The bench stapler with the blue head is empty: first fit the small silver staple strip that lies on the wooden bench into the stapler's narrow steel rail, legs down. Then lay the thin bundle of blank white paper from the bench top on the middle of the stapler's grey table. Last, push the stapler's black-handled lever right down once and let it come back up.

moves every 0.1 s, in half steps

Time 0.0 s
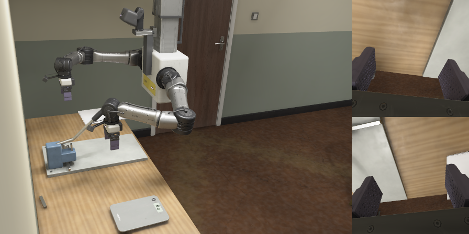C526 R363693693500600500460500592094e372657774 L439709601500600500460500592094e520674601

hold
R500496500 L500496500
R500484500e500484500 L500484500e500484500
R500468500e500468500 L500468500e500466500
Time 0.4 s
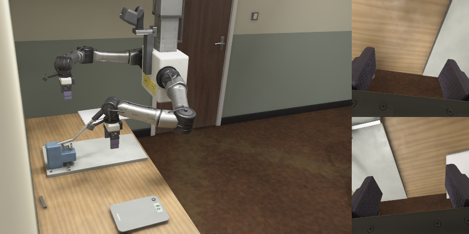C526 R363690693500600500460500592094e372655774 L439706602500600500460500592094e520673601

R499454498e500456500 L499456498e500458500
R500448500e500452500 L500448500e500456500
R500450500e500452500 L500450500e500454500
R500452500e500454500 L500452500e500454500
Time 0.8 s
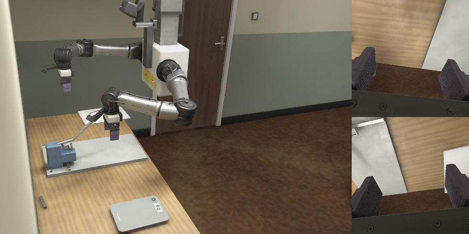C526 R363679693500600500460500592094e372645774 L439695601500600500460500592094e520663601

R500456500e500456500 L500454500e500456500
R500456500e500456500 L500456500e500456500
R500458500e500456500 L500458500e500456500
R500460500e500458500 L500460500e500456500
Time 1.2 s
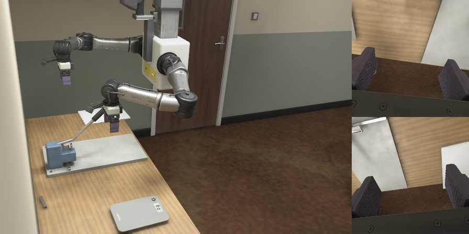C526 R363669693500600500460500592094e372635774 L439686601500600500460500592094e520653601

R500470500e500464500 L500470500e502458501
R500486500e498480501 L500484500e502474499
hold
hold
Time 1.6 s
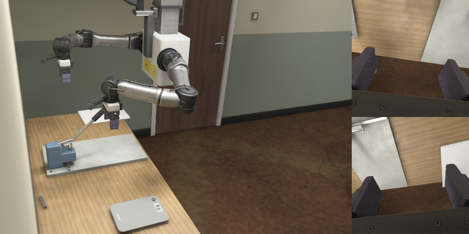C526 R363667693500600500460500592094e372630774 L439683601500600500460500592094e520647601

hold
hold
hold
L500500500 B500505497
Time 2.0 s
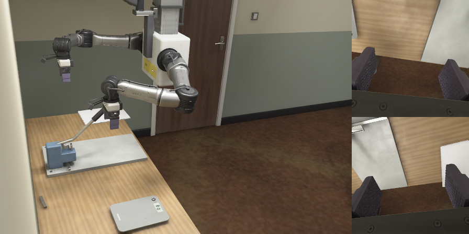C526 R363666693500600500460500592094e372630774 L439683601500600500460500592094e520647601

B500515490
B500528480
B499541471
B498552465
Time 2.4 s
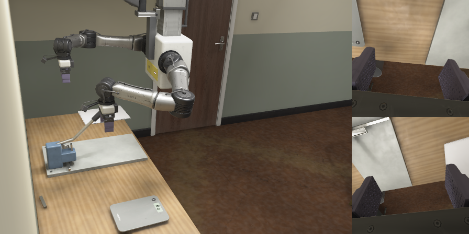C526 R365666690500600500466500594094e378630770 L435683593500600500466500594094e516647589

B497558461
B495560459
B493560459
B492556461
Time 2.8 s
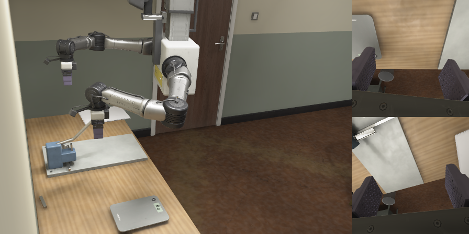C526 R371666682500600500478500598094e393630761 L428683578500600500478500598094e508647564

B491549465
B492539472
B494527480
B496514489
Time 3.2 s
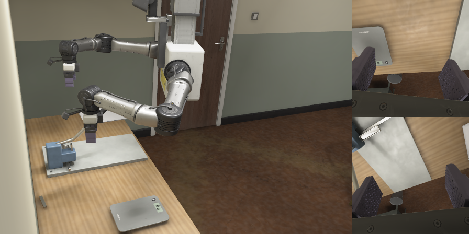C526 R375666678500600500486500599094e404630754 L424682569500600500486500599094e502647548

hold
hold
hold
hold
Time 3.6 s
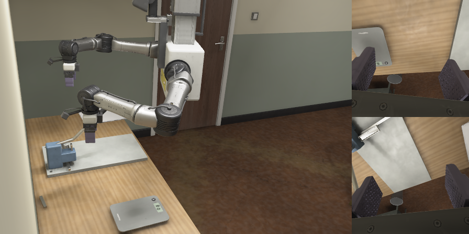C526 R375666679500600500486500599094e405630754 L423683570500600500486500599094e501647548

hold
hold
hold
L498502501
L494508502502498499500
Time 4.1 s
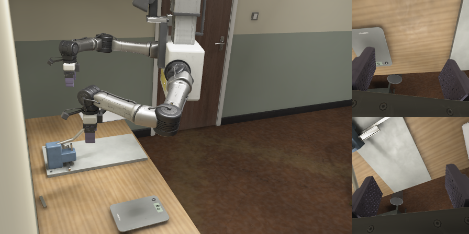C526 R375666679500600500486500599094e405630754 L423683570500600500486500599094e501647548

L485522504504496501500
L475538507507494502500e483510505
L465552509511490501500e472506505
L457566509511488501500e465510507
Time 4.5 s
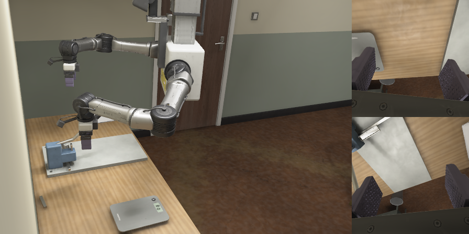C526 R375666679500600500486500599094e405630754 L418691571500600505481495598094e497649548

L451578509511486501500e459518511
L447588510509482502500e456520514
L444596509507480502500e448514516
L445602502503480503500e447512518
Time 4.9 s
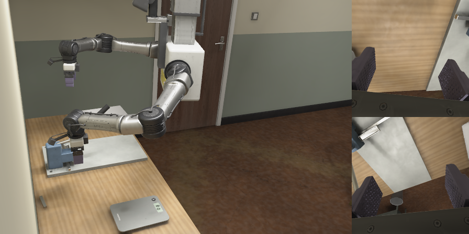C526 R375666679500600500486500599094e405630754 L405713573497599512467487594094e487653552

L449602495500480506500e446512521
L451598486496480507500e446510523
L455590477490480509500e448508524
L456580468486482510500e445502525
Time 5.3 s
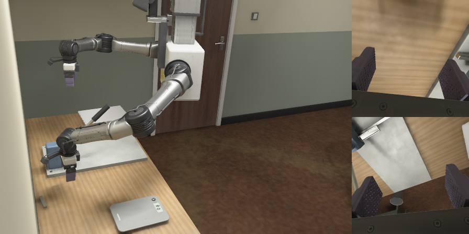C526 R375666679500600500486500599094e405630754 L395733570491599507454490588094e475655557

L458566459485486512500e447498525
L460552451481488513500e455498525
L462536450481490513500e459496523
L464524452483492515500e466492521
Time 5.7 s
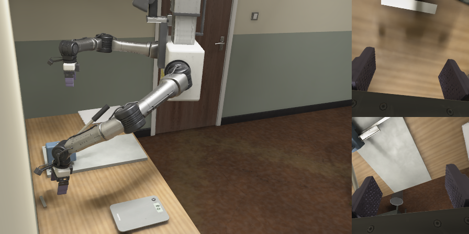C526 R375666679500600500486500599094e405630754 L386744560482598493448496585094e465655563

L469512454483496513500e472492518
L476504463484498510500e479492514
L481502474490498509500e484494510
L489500482495498505500
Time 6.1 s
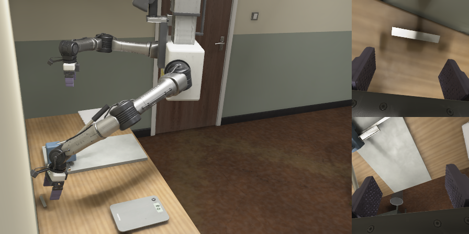C526 R375666679500600500486500599094e405630754 L381745553475595484446500584094e459654566

hold
L498500499498500501500
L500500500
hold
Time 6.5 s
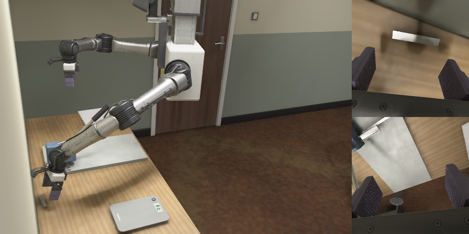C526 R375666679500600500486500599094e405630754 L381745552474595483446500584094e459654566

L500500500
L491512498
L478526496
L471536493
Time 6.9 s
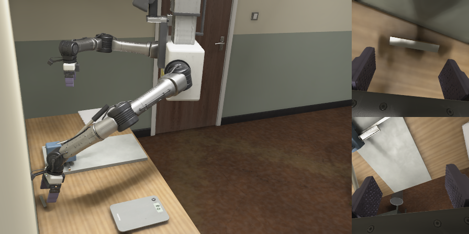C526 R375666679500600500486500599094e405630754 L377749551474595483446500584094e457657569

L473542493500502500500
L482538494
L491528496
L497514495
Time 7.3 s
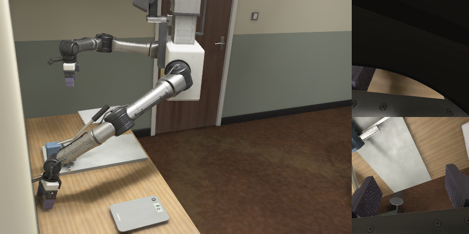C526 R375666679500600500486500599094e405630754 L374756550474595484447500585094e452667577

hold
L499500498
L500500500500500500482
hold
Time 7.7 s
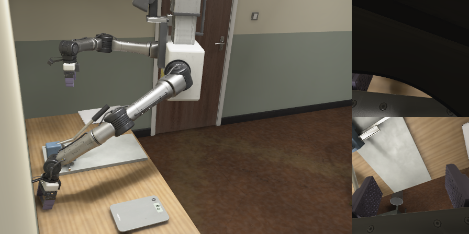C526 R375666679500600500486500599094e405630754 L374756550474595484447500585094e452667578

hold
L500500500
hold
hold
hold
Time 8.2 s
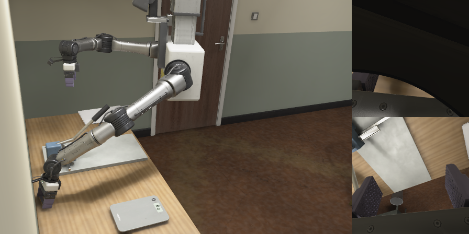C526 R375666679500600500486500599094e405630754 L374756550474595484447500585079e452667577

L513496509500500500496
L532494518
L553494527e532452450
L568498536e540452450
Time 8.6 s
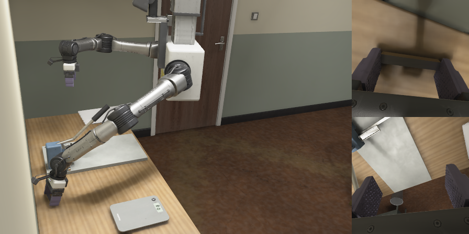C526 R375666679500600500486500599094e405630754 L382755555474595483447500585079e456661570

L559502536e543476460
L542506526502500499515
L523508515
hold
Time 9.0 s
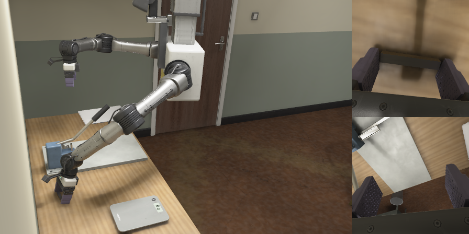C526 R375666679500600500486500599094e405630754 L390756559474595484446500584084e463657564

hold
L500498500
L500482500
L500464500500498500497
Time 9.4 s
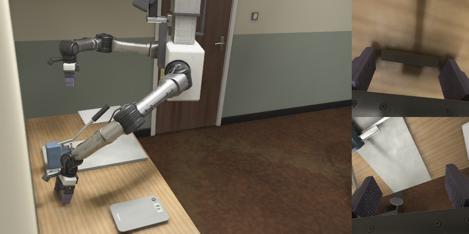C526 R375666679500600500486500599094e405630754 L390753559474595484446500584094e464656564

L498464501502488499500
L498474501506476498493
L497486505508468498500
L495494503508464498490
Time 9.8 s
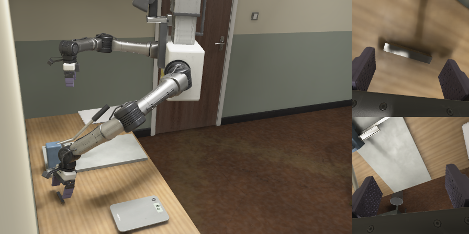C526 R375666679500600500486500599094e405630754 L390748560478596483431497573094e464654562

L495498503508464498500
L497498503508464498500e488496509
L497498503508464498488
L497496503508464498493
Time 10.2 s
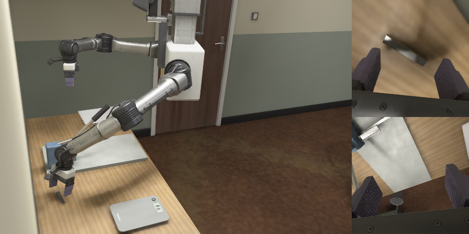C526 R375666679500600500486500599094e405630754 L389748561484597484414495551077e462654564

L497498505508464498500
L497496505508464498497
L497496505508464498500
L497498503508464500497
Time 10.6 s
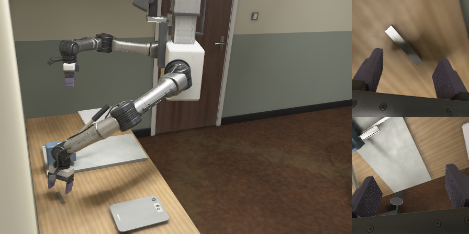C526 R375666679500600500486500599094e405630754 L388747561490598486404494528074e460655566

L497498503508464500500
L497496505508464498496
L495496505508464498500
L495498505508464498497e490496509
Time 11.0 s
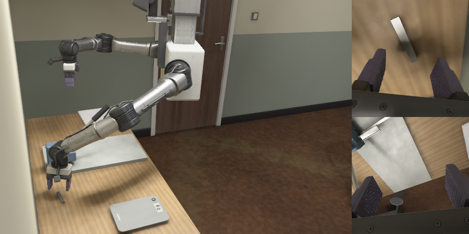C526 R375666679500600500486500599094e405630754 L387747563495599490400494496064e459656567

L497498503508464498500
L495496503508464498497
L497496505508464498500
L497496505508464498496
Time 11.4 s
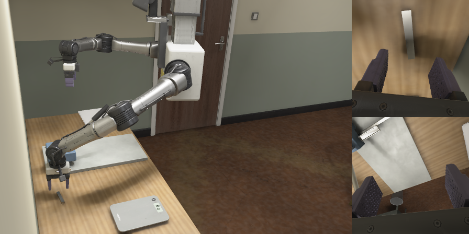C526 R375666679500600500486500599094e405630754 L387746564498600495405497469057e457656569

L497498503508466498500
L495498505506468500500
L497498505506474500500
L499498502504482499500
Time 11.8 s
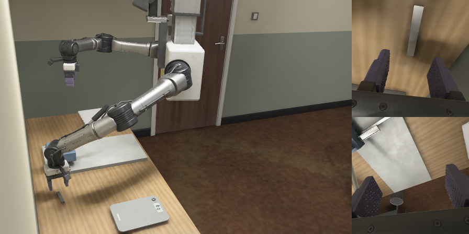C526 R375666679500600500486500599094e405630754 L386745564500600500414500448057e456657569

L498498501
L499498502500498500500
hold
L500500500
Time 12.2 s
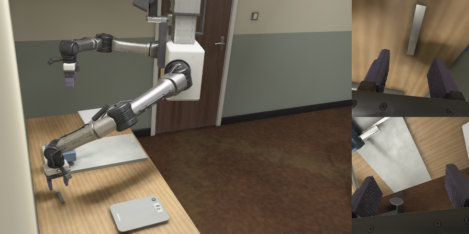C526 R375666679500600500486500599094e405630754 L386745565500600500416500446057e456657569

L499502498500500500489
L502510493
L507522488500500500476
L510534483
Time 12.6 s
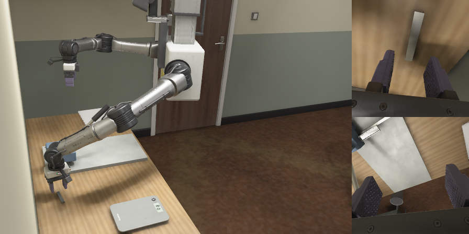C526 R375666679500600500486500599094e405630754 L386747563500600500416500446046e456659570

L511542480500500500483
L508536485
L503528495
L500516500
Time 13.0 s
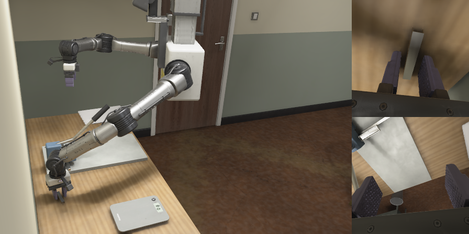C526 R375666679500600500486500599094e405630754 L388756560500600500416500446029e456665573

hold
hold
L499500498500500500472
hold
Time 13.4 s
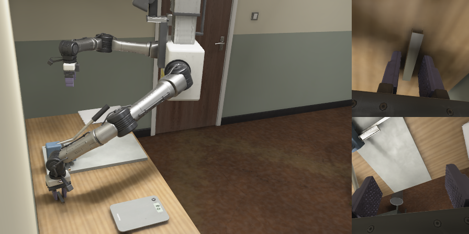C526 R375666679500600500486500599094e405630754 L388756560500600500416500446029e455665573

hold
hold
hold
hold
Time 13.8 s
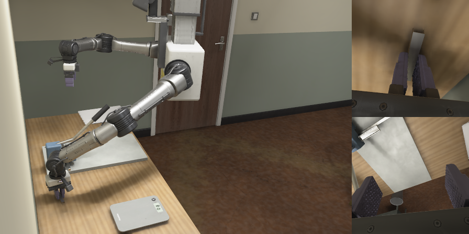C526 R375666679500600500486500599094e405630754 L388756560500600500416500446012e455665573

hold
hold
R509510516501496504500 L500478500e503478489
R516522535505492509494 L501454502500502500500e508460477
R525536553508486514500 L501428512500504500500e516446467
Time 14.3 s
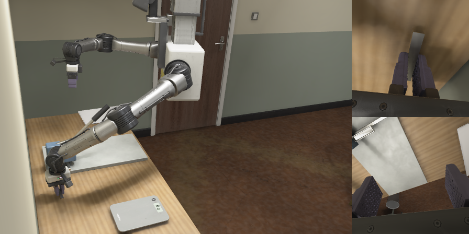C526 R377669684495600502482497598094e405631758 L388749561500600500415500447011e456661570

R530544566511482520490 L503412526500504500500e521438463
R535548578512480522500 L504410547502504499500e521436470
R538550581513478524486 L505416565502504499500
R536550581513478524500 L505424579499504498500
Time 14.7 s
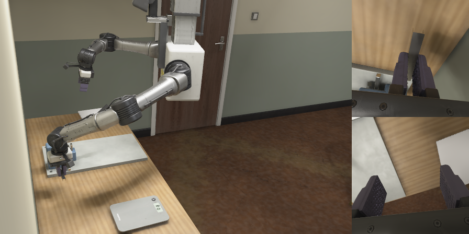C526 R384679698479597509470485594080e407634775 L389732570499600500414499449011e461647563

R538552579513478524496 L505432588499504498500
R535550578513476525500 L506436592
R535546576513476525496 L504440592502504499500e491466505
R535546576513478524500 L497446596e473466515
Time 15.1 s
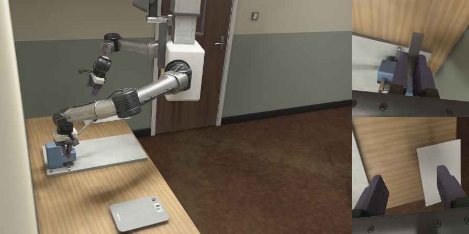C526 R393691717457589512457468584072e412637791 L390716592499600500412499452011e461639563

R534546574513478524496 L488454601501504498500
R534546572515478525500e527516555 L476466604499504498500
R534544572515478525496 L470478603500504500500
R533542570513478524500 L461488603500504500500
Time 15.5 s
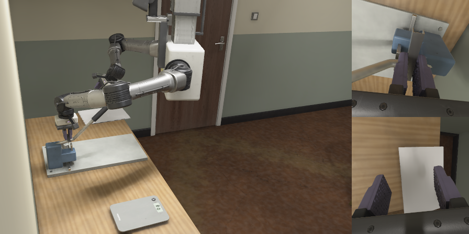C526 R400700731441580512452453574064e418641804 L386710611500600500411500454011e451635571

R533544570513478524496 L459498602500504500500
R533544570513478525500 L457504603500504500500
R533544570513476525496 L462512599500504500500e442508571
R535544569513476525500e574544573 L479536591501504502500e451518563
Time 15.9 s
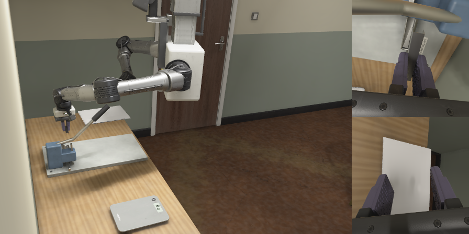C526 R408709747425566508450437559056e429648818 L377711634501600500410500457011e438637586

R535542569511478526497e594552580 L497562575501504502500e468534550
R538544571511478526500e609544581 L522582550500504500500e484544531
R538544571513478525495e615532575 L531584529500504500500e495544514
R538544571513476525500e610516564 L527566516e502534508
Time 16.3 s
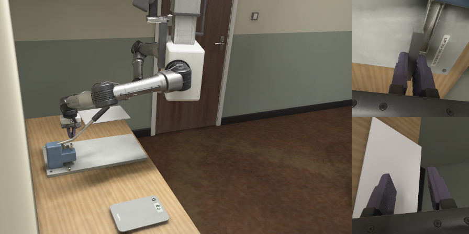C526 R417720764412548498456421542048e452658835 L381729646500600500408500460011e433646594

R538544573513476525496e596500549 L519544509
R539544575513476525500e575492534 L510522506
R539546575511476526496e561492525
R538550571511476526500e543500515 L499500498
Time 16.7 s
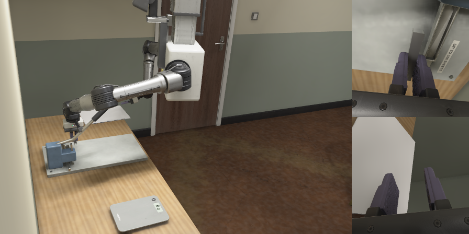C526 R426731780406531486466410527040e469657843 L383733647500600500408500460011e433649595

R538552566513476525500e527508507
R532552558513478525500e510518499
R527554547513478525496e500534492
R521556534513476525500
